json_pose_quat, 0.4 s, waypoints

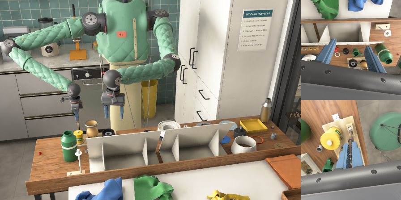R 452 -409 964, 0 0 -100, -100 8 0, 7. L 918 -211 1233, 0 0 -100, -27 -96 0, 64. Base. Camera 2303 -352 2081, -85 20 -48, 23 97 1
{"right": {"position": [0.452, -0.409, 0.964], "rotation": [0.000, -0.679, 0.734, 0.000], "gripper": 0.007}, "left": {"position": [0.918, -0.211, 1.233], "rotation": [0.000, 0.991, -0.135, -0.002], "gripper": 0.064}, "base": [0.000, 0.000, 0.000]}

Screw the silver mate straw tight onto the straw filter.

{"right": {"position": [0.452, -0.410, 0.964], "rotation": [0.001, -0.677, 0.736, 0.000], "gripper": 0.022}}
